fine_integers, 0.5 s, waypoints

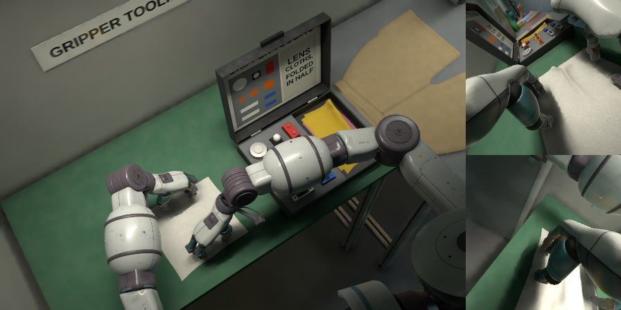R 493 484 27, 0 0 -100, -30 95 0, 58, tips 21 19 154, 30 97 154, 6 97 155. L 667 551 27, 0 0 -100, -30 95 0, 58, tips 22 -18 153, 30 -97 155, 6 -97 154. Base. Camera -41 510 1490, 48 -10 -87, -27 -96 -4
49263,48437,2690,4762,-31011,-22,5781,2112,1900,15363,3001,9699,15434,600,9743,15456,66686,55083,2678,4828,-31008,69,5845,2156,-1842,15311,2989,-9716,15452,608,-9737,15434,0,0,0

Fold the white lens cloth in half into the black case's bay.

49265,48504,1638,4762,-31005,-13,5801,2196,1894,15256,2998,9679,15433,604,9697,15451,66731,55216,1608,4847,-31017,17,5837,2121,-1923,15302,2986,-9701,15452,608,-9714,15434,-5,2,-2
